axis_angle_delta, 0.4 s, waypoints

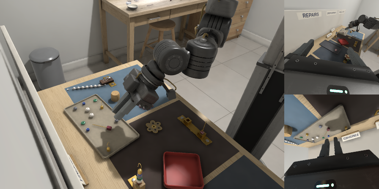R 545 -314 75, 57 -34 -75, 52 86 0, 16. L 604 259 214, 24 -94 -24, -97 -23 -7, 110. Base. Camera 842 -10 507, -61 -46 -65, -63 77 4

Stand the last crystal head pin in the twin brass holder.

right position: 2.2 -3.3 -0.6; rotation: 0.55 0.77 -0.32 17.8
left position: 0.1 0.0 -0.1
base: 0.0 0.0 0.0
